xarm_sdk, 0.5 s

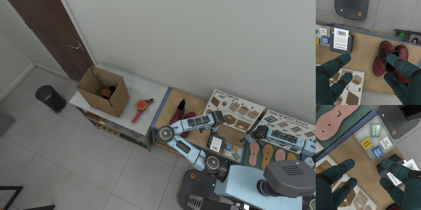R 415 -44 242, -1 0 -100, -79 61 0, 41, tips 18 -29 131, 19 28 131, -19 28 131, -19 -28 131. L 326 269 393, 0 0 -100, -17 99 0, 56, tips 19 36 131, 19 -36 131, -19 -36 131, -19 36 131. Base. Camera -128 443 1482, 41 17 -89, 38 -93 0
right.set_servo_cartesian([414.8, -44.1, 242.1, 179.8, -0.4, -127.4])
right.set_gripper_position(312)
right.move_thumb(18.3, -29.3, 131.1)
right.move_index(18.6, 27.8, 130.8)
right.move_middle(-18.6, 27.8, 130.8)
right.move_ring(-18.6, -27.9, 131.1)
left.set_servo_cartesian([325.7, 269.2, 392.9, 179.9, -0.2, -170.4])
left.set_gripper_position(427)
left.move_thumb(18.5, 36.2, 130.8)
left.move_index(18.6, -36.1, 131.4)
left.move_middle(-18.6, -35.7, 131.3)
left.move_ring(-18.6, 35.8, 131.0)
base.move(0.0, 0.0, 0.0)

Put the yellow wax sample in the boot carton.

right.set_servo_cartesian([407.0, -57.7, 126.4, 179.9, 0.0, -94.1])
right.set_gripper_position(333)
right.move_thumb(18.3, -30.2, 131.3)
right.move_index(18.6, 29.9, 131.2)
right.move_middle(-18.6, 29.9, 131.2)
right.move_ring(-18.6, -30.1, 131.4)
left.set_servo_cartesian([325.7, 269.3, 392.8, 179.9, -0.2, -170.4])
left.set_gripper_position(430)
left.move_thumb(19.0, 36.2, 131.0)
left.move_index(18.6, -36.4, 131.4)
left.move_middle(-18.6, -36.2, 130.9)
left.move_ring(-18.6, 35.7, 131.1)
base.move(0.0, -0.1, 0.0)
